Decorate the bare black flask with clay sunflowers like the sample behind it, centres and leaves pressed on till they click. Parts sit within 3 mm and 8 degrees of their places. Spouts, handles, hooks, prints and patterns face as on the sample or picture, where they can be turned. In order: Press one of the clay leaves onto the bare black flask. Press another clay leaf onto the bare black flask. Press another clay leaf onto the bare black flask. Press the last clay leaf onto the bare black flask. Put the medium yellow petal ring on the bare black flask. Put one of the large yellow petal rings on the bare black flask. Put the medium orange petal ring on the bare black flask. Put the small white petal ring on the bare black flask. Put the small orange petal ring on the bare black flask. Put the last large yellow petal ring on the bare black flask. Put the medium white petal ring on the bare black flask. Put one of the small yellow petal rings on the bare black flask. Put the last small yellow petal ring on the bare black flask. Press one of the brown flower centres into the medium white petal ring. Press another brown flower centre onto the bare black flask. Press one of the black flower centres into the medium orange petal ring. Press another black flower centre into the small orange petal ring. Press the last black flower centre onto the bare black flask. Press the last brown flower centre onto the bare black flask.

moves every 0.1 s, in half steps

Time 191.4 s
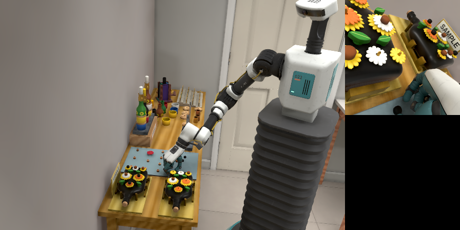C526 R509743577500600500418500443011t518529607i517566608m506544574r490540566l479539560e581672648

hold
hold
R500508498
R502518498
R502520498
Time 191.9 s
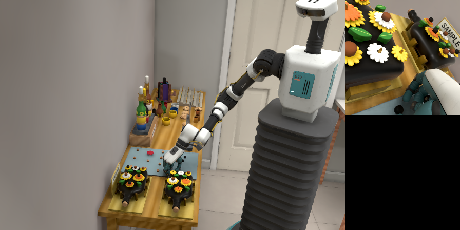C526 R509745577500600500418500443011t518529607i517566608m506544574r490540566l479539560e582673647

R502512498
R500504498500500500500
hold
hold
Rt500505500i501495500
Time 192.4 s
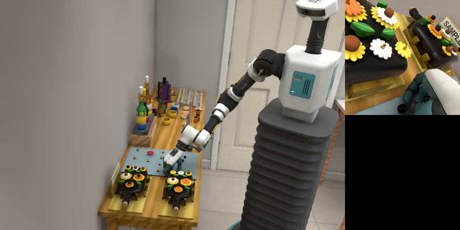C526 R509747577500600500418500443011t518529607i518565608m506544574r490540566l479539560e583674646

hold
hold
Ri500495500
hold
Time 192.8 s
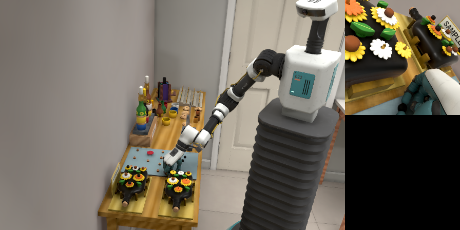C526 R509747577500600500418500443004t518533607i518560608m506544574r490540566l479539560e583674646

Rt500498499i500500499
Rt500501498i500498498m500500498r500500498l500501498
Rt500503498m500500497r500500497l500500497
Rt500503499m500500497r500500497l501500497
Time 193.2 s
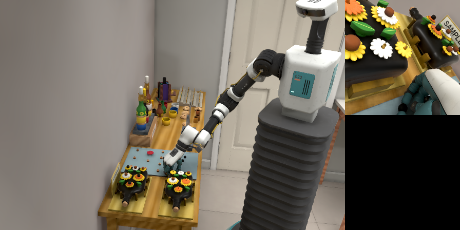C526 R509747577500600500418500443004t518533605i518559606m506544572r490540564l479539557e583674645

Rt500503499i500496500m500500497r500500497l501500497
R502496498m500500497r500500497
R502490498i501496499m500500497r500500497l500500498
R502482500t501504499i501495499m500500497r500500497l500500498
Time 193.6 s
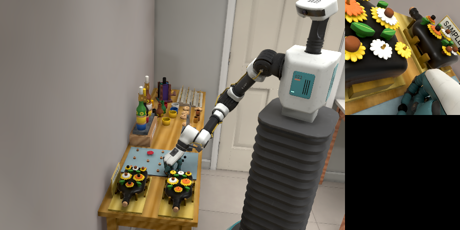C526 R509746577500600500418500443003t518534606i518559608m506544568r490540561l479539555e583674646

R500466498i501495498m500500497l500500498
R500452498t500503499i500496498m500500497r500501497l500501498
R504438490t500502500i500498499r500501499
R508428480t500502499r499502500l500501500
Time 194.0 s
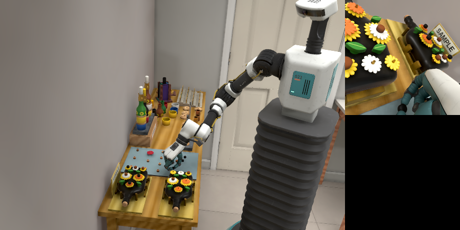C526 R509736576500600500418500443003t518533606i518559608m506544565r490541558l479540552e579669650

R515426462m500500501l500500501
R521432444m500500502r500501501l500500502
R529444423
R536458409
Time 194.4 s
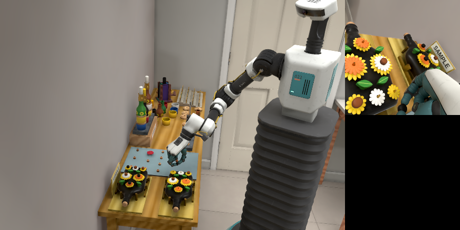C526 R514724564500600500418500443003t518533606i518559608m506544567r490542559l478540554e577670648

R540474401
R540486401
R534498413
R525504432
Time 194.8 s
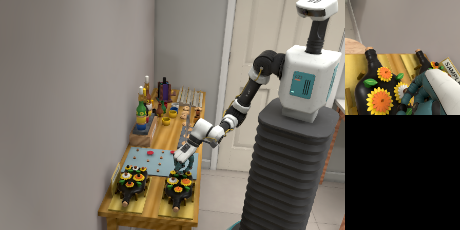C526 R521722546500600500418500443003t518533606i518559608m506544567r490542559l478540554e589685624

R519510454
R512512472m500500501r500500501
R506512488
R502510496
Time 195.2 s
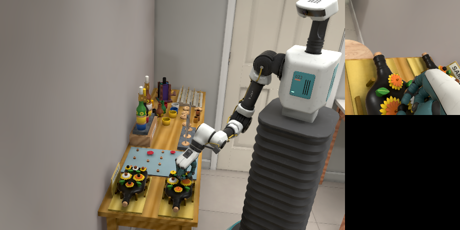C526 R522725541500600500418500443003t518533606i518559608m506544568r490542560l478540554e594688615

hold
hold
R502498500
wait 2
R502500498
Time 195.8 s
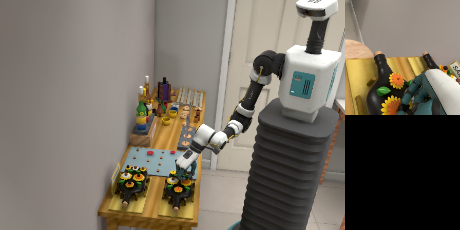C526 R523725541500600500418500443003t518533606i518559608m506544568r490542560l478540555e595688615

R502502498t500501500i501497498
R502506498
R502506500
R502508500
